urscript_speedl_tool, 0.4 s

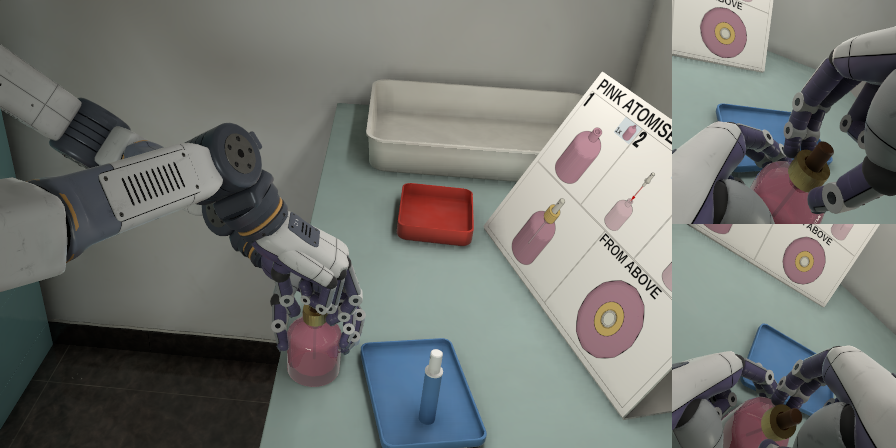R -5 554 677, -1 100 1, 100 1 -4, 30, tips 17 25 124, 23 70 125, 6 70 125, -9 40 62, -21 39 56. L -2 601 676, 4 47 -88, -100 0 -4, 58, tips 16 -10 124, 24 -83 125, 6 -84 125, -10 -43 56, -22 -42 51. Camera 1449, 2 54 84, 100 -4 0

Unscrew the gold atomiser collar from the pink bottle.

speedl(in_tool([0.000, 0.000, -0.001, -0.02, 0.01, 1.19]), a=5) # right
rq_move(239) # right
set_thumb([-0.004, 0.011, -0.001]) # right
set_index([0.002, -0.005, 0.000]) # right
set_middle([0.000, -0.009, -0.001]) # right
set_ring([-0.001, 0.000, 0.010]) # right
set_little([-0.002, 0.000, 0.009]) # right
speedl(in_tool([0.000, 0.000, 0.000, 0.00, 0.00, 0.00]), a=5) # left
rq_move(140) # left
set_thumb([0.001, -0.005, 0.000]) # left
set_index([-0.002, 0.002, 0.000]) # left
set_middle([0.001, 0.002, 0.000]) # left
set_ring([0.000, 0.000, 0.000]) # left
set_little([0.000, 0.000, 0.000]) # left
